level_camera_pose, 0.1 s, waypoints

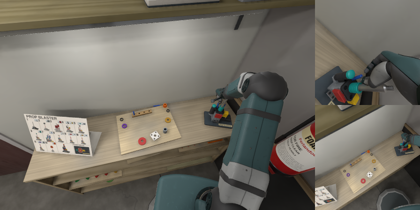R 429 726 619, 27 96 0, 3 -1 100, 6, tips 15 32 124, 16 61 125, 7 45 64. Base. Head 11 51. Camera 927, 0 78 63, 100 0 0
R607681405527596500503499600006t500500500i500500500m500500500 B500500500 E500500

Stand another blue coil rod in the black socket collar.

R606681405527596500503500600006i499502500m500499505 E497500
